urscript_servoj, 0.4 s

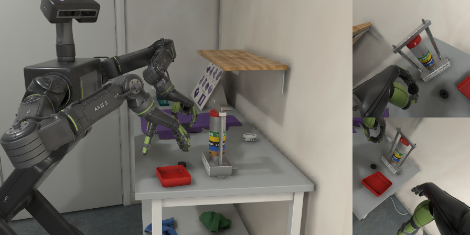R joints 60 72 -44 128 80 -74 21, 411 -241 173, 1 1 -100, 85 52 1, 96, tips 15 -12 123, 21 106 124, 4 106 125, -13 107 122, -28 104 102. L joints 109 33 -104 128 63 -91 111, 428 102 149, 4 1 -100, -97 -26 -4, 24, tips 15 -26 124, 24 -66 125, 6 -66 125, -10 -42 56, -22 -42 51. Torso joints 376. Base. Camera 598 -1274 558, -14 95 -27, 99 15 0
servoj([1.0519, 1.2561, -0.7672, 2.2295, 1.4029, -1.2914, 0.3664]) # right
rq_move(0) # right
set_thumb([0.015, -0.012, 0.123]) # right
set_index([0.021, 0.106, 0.124]) # right
set_middle([0.004, 0.106, 0.125]) # right
set_ring([-0.013, 0.107, 0.122]) # right
set_little([-0.028, 0.104, 0.102]) # right
servoj([1.8961, 0.5820, -1.8111, 2.2379, 1.0940, -1.5858, 1.9339]) # left
rq_move(190) # left
set_thumb([0.015, -0.026, 0.124]) # left
set_index([0.024, -0.066, 0.125]) # left
set_middle([0.006, -0.066, 0.125]) # left
set_ring([-0.010, -0.042, 0.056]) # left
set_little([-0.022, -0.042, 0.051]) # left
set_torso([0.376])
set_base([0.000, 0.000, 0.0000])

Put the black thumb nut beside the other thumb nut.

servoj([1.0488, 1.2575, -0.7679, 2.2308, 1.4002, -1.2881, 0.3667]) # right
servoj([1.6935, 0.5398, -1.9757, 2.2443, 0.8061, -1.5465, 2.0853]) # left
rq_move(230) # left
set_thumb([0.017, -0.042, 0.120]) # left
set_index([0.023, -0.058, 0.123]) # left
set_middle([0.006, -0.059, 0.122]) # left
set_ring([-0.011, -0.043, 0.056]) # left
set_torso([0.377])
set_base([0.000, 0.000, -0.0001])
